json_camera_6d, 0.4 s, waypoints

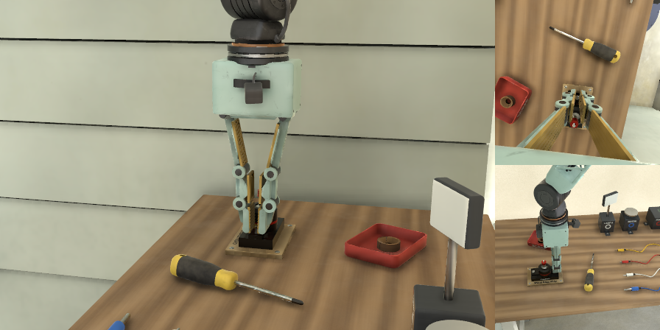R 14 80 994, -1 97 24, -97 -6 22, 10. Camera 1234, 0 -97 -25
{"arm": {"position": [0.014, 0.080, 0.994], "rotation": [-0.231, 0.236, -0.944, -0.973, -0.063, 0.222], "gripper": 0.010}}

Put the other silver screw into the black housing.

{"arm": {"position": [0.014, 0.082, 0.995], "rotation": [-0.231, 0.238, -0.943, -0.973, -0.063, 0.223], "gripper": 0.010}}
